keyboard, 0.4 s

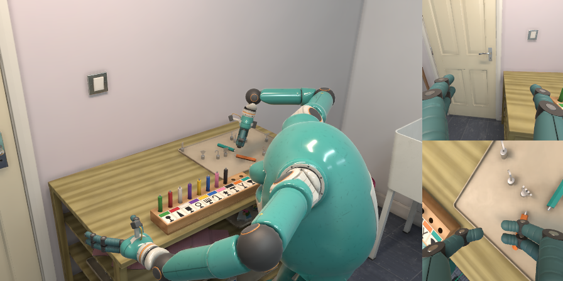R 148 887 1719, -23 95 -22, 14 26 96, 26, tips 0 -23 129, 12 21 130, -12 21 130. L -256 773 979, -72 5 70, 70 6 71, 126, tips 0 75 145, 12 -74 147, -12 -74 147. Base. Camera 977, 1 45 89, 100 -3 0

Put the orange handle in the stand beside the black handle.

R> d12 f25 w50 i9 e12 l12 x1
